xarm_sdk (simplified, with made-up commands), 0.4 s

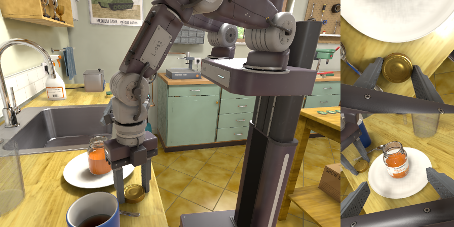R 512 161 108, 35 75 -56, 90 -43 0, 110. L 463 372 13, 0 0 -100, -89 -45 0, 56. Camera 436 792 367, -13 -93 -34, -99 13 2
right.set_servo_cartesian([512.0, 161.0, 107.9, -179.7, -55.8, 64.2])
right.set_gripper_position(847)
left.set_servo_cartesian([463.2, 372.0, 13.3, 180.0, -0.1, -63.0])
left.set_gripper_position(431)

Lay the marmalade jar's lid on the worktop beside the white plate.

right.set_servo_cartesian([513.2, 161.7, 107.9, -179.7, -55.9, 64.3])
right.set_gripper_position(850)
left.set_servo_cartesian([463.5, 371.8, 12.1, 179.9, -0.2, -62.8])
left.set_gripper_position(570)
